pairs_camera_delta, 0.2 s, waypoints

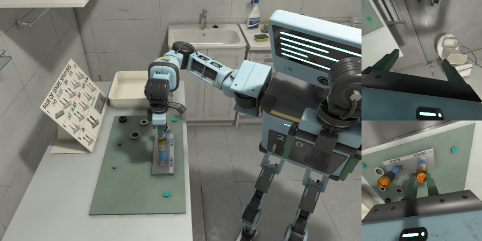R -77 52 1059, 0 77 64, 2 64 -77, 23. L 298 94 606, 0 77 64, 85 33 -40, 110. Base. Camera 912, 0 -77 -64

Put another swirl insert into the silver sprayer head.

R: position x=+0 y=+2 z=+1 grip=-2 | L: position x=+0 y=+0 z=+0
